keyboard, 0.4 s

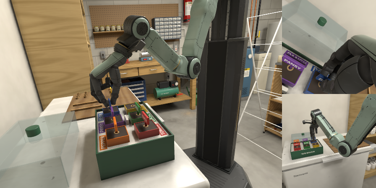R -126 177 508, 0 100 -1, -98 0 -22, 3, tips 19 43 149, 31 64 150, 9 66 150, -14 50 74. Base. Camera 297, -2 30 95, 100 8 0

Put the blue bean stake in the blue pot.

> z2 thumb 0 -5 1 index 1 4 1 middle 1 2 1
